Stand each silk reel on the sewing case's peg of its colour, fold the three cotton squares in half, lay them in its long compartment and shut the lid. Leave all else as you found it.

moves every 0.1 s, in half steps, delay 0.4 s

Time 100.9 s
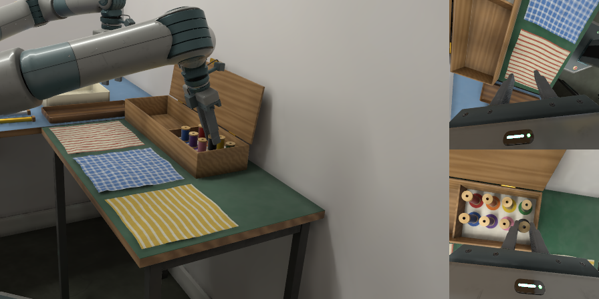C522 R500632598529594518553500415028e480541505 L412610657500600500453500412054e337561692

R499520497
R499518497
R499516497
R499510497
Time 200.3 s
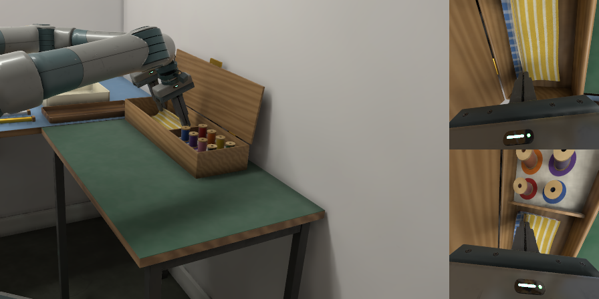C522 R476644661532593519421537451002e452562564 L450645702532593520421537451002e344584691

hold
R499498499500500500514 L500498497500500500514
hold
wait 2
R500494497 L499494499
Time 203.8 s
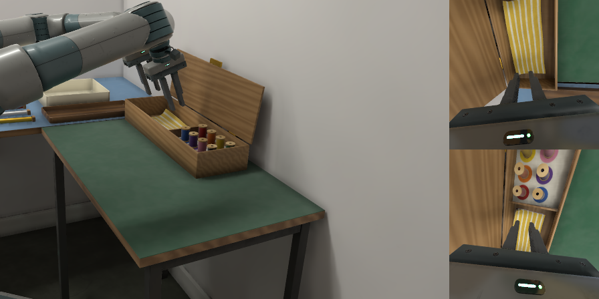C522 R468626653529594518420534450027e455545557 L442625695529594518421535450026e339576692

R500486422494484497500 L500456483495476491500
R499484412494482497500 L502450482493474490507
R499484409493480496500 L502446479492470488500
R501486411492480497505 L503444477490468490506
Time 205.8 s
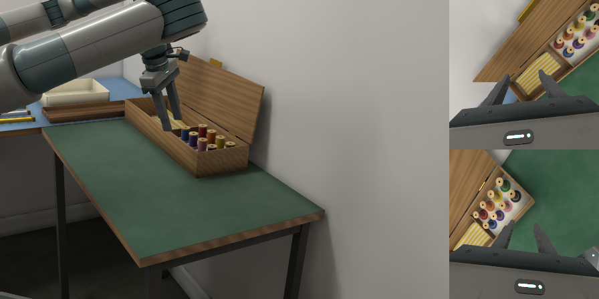C522 R470618584525595516466525409053e476529493 L458588676540589523502524403083e358560685

R503496445494484500500e500506448 L536470474492474488500
R503496451494486500504 L537476478492476491500
R503496451496488498500 L541482480492480491500
R503498448496486498500 L546484481493482490503
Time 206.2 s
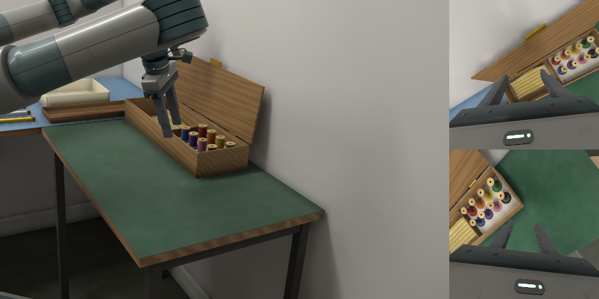C522 R471618571523596515478520405059e476529481 L466582671541588524523516404088e366557681

R503498445496484498500 L550490483495482491500
R503498442496484498505 L556492483495484491500
R504498441494484497500 L558498486496484493500
R504498444494484497500 L555500489496486493500
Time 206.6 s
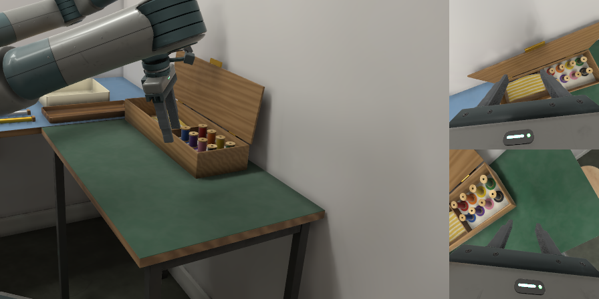C522 R472617562523596514487518402063e476530471 L473578667543587526538509408088e373555676

R502498453496486498500 L548502490496490493500
R499498462497490500500e491506464 L541500491496492493500
R499498473497494500500 L530500494497494494500
R499496482499496499503 L520500498
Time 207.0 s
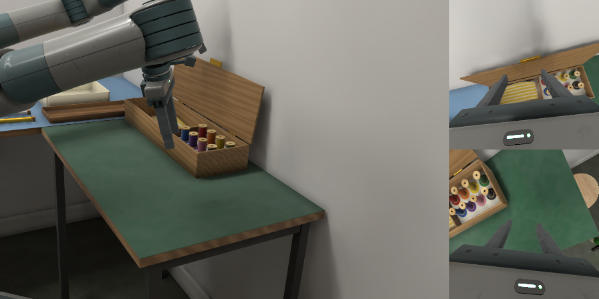C522 R473617552522596514497515401068e475533460 L484577664544586527547504412091e381554670

hold
R497498497499498499500 L503498500500498500500
hold
hold
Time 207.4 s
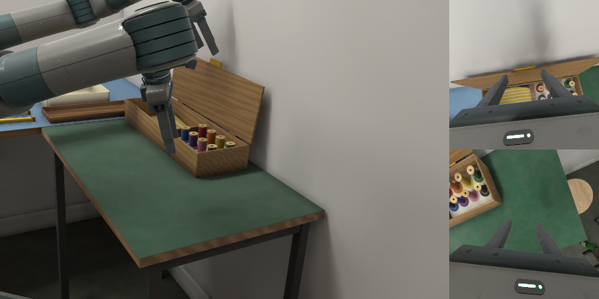C522 R474617545522597514504513401068e473534454 L491578663545585528552500414091e386554666

hold
hold
hold
hold
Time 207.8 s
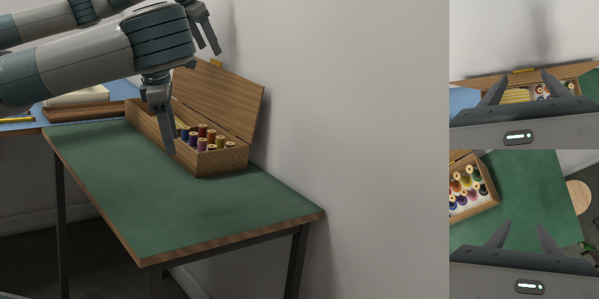C522 R474617545522597514505513401071e473534453 L492578663545585528553500415091e387554665

hold
R496498501 L494498503
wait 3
R499498501
hold
L497500500499500499497
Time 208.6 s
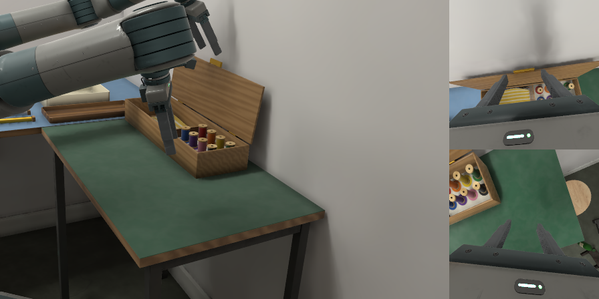C522 R474617545522597514505513401071e473534454 L492578663545585528553500415091e386554665

L499502501499500499497
L500506503
L504510504
L508516506e504504496
L510522507
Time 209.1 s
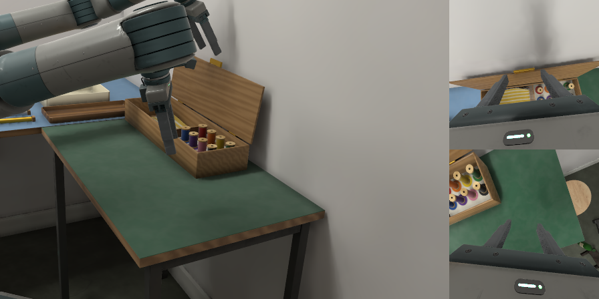C522 R474617545522597514505513401071e473534454 L492578663545585528553500415088e386554666

R497498500 L510522507500500500496
L511524509
L511524509
L510522507
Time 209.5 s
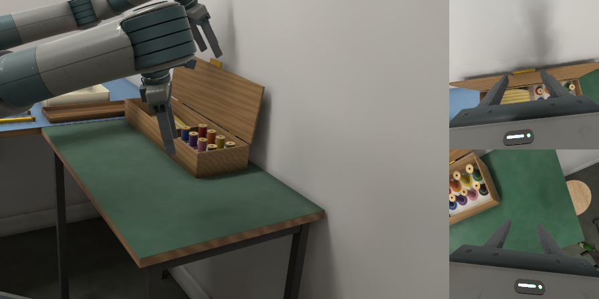C522 R474617545522597514505513401071e473534454 L494581664545585528553500415088e387555666

L508518506501500499500
L506514506
L503508503
L500504503
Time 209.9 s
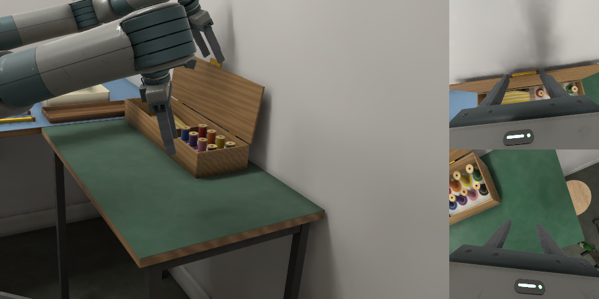C522 R474617545522597514505513401071e473534454 L496586666545585527553500415084e388558665

hold
hold
L497498500500500500495
hold
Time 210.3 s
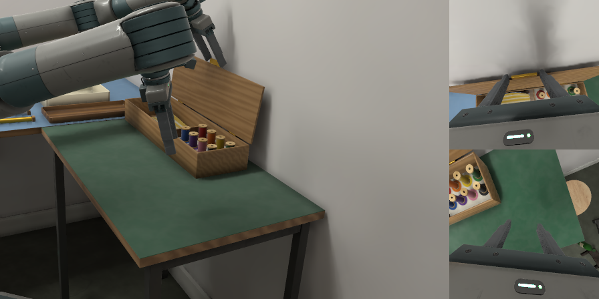C522 R474617545522597514505513401071e473534454 L497588666545585528553500415084e388559665

hold
L497496500500500500495
hold
L496498498500500500495
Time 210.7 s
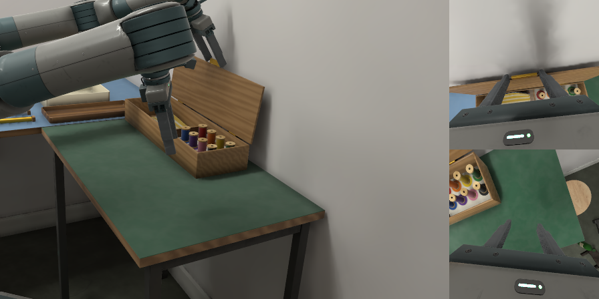C522 R474617545522597514505513401071e473534454 L497588666545585528553500415079e388559665

hold
L497498500500500500495
hold
hold
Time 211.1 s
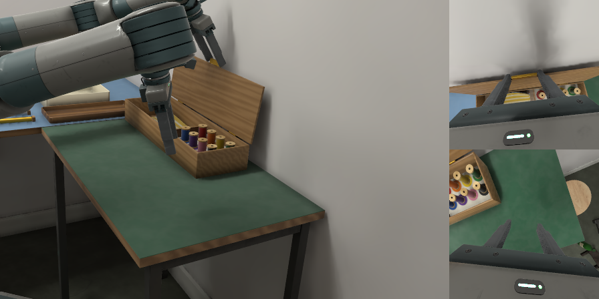C522 R474617545522597514505513401071e473534454 L497588666545585528553500415070e388559665

hold
hold
L493498498
L489498494500500497500
L482496490502500496500
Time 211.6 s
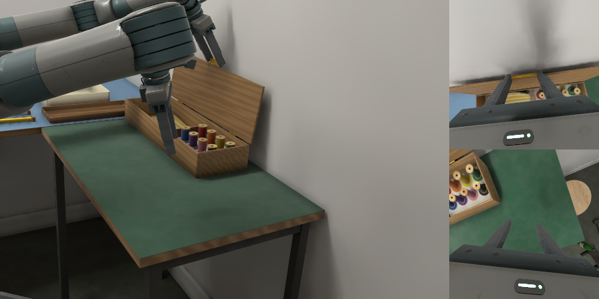C522 R474617545522597514505513401071e473534454 L497588666545585528553500415070e388559665

L476496487502500496500
L469496482503500494500
L464496479503500494500
L459498478504500493500
L458500476504502493500
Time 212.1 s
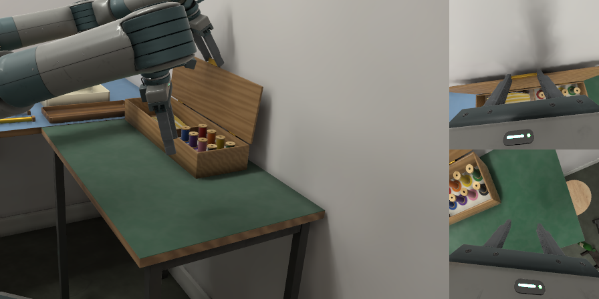C522 R474617545522597514505513401071e473534454 L495587665547583529553500415070e386560667

L457502475504502493500
L457504475504502493500
L458506476504500493500e473506521
L462506478504500493500e474508519
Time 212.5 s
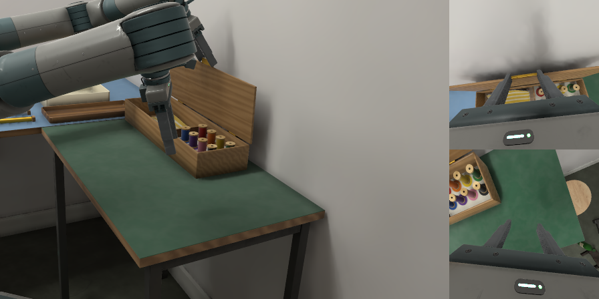C522 R474617545522597514505513401071e473534454 L489587661551580532553500415070e381562672

L465508481503500494500
L471506484502500496500
L478506488
L485504493501500499500
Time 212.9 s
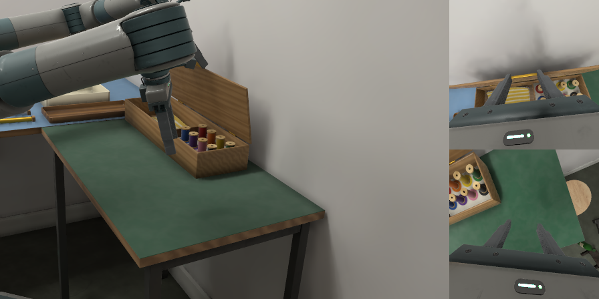C522 R474617545522597514505513401071e473534454 L482588657555576535553500415070e376563676

hold
hold
hold
hold
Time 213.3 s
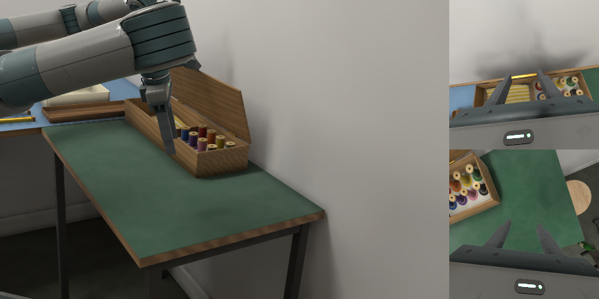C522 R474617545522597514505513401071e473534454 L478590654557574535553500415070e373565677

hold
L494500500500500500500
L492500497
L487502495501500499500
L485504493503500497500
L479508490502500496500
L473510487502500496500
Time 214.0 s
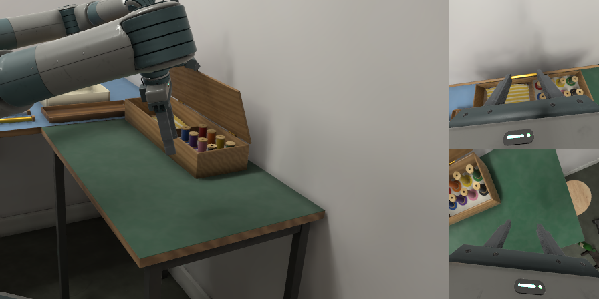C522 R474617545522597514505513401071e473534454 L477590654557574536553500415070e373565678

L471512484503500494500
L468516484504500493500
L466518482504500493500
L465522481504500493500
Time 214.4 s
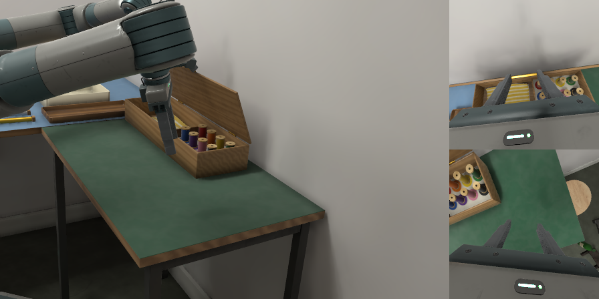C522 R474617545522597514505513401071e473534454 L475591652559572537553500415070e371567679

L462526481504500493500
L461530479506500492500e483520511
L461534479506500492500
L462536481506500492500
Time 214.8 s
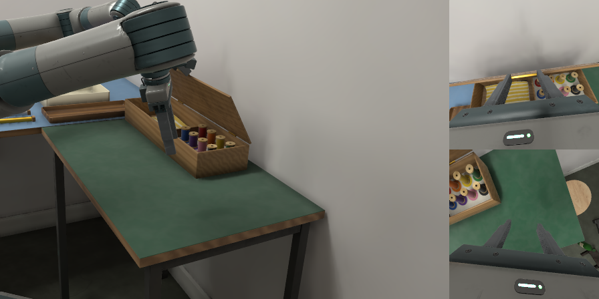C522 R474617545522597514505513401071e473534454 L470594649562568539553500415070e368570681

L465540481504500490500
L465542481506500489500
L466546482506500489500
L468546484506500489500
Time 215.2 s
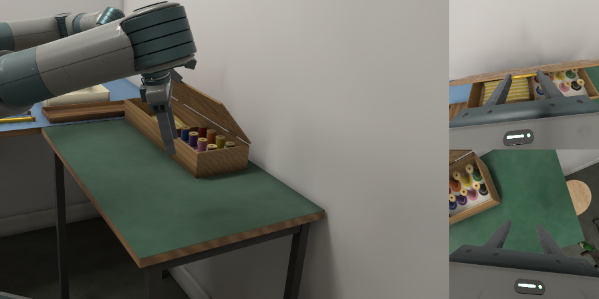C522 R474617545522597514505513401071e473534454 L463600645566563541553500415070e366574682

L472548485507500490500
L473550487507500490500
L476550490507500490500e492542500
L480550491504500490500
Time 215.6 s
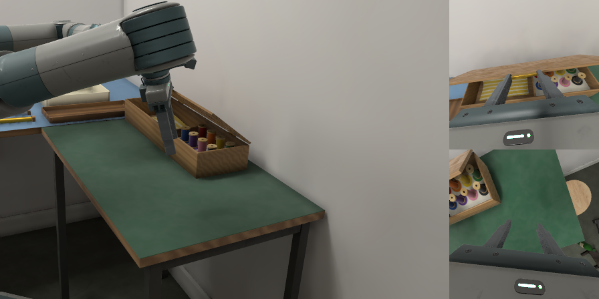C522 R474617545522597514505513401071e473534454 L457608641570556543552500415070e364582683

L483548494504500490500
L485546495506500492500
L489544497506500492500
L490540498504500493500
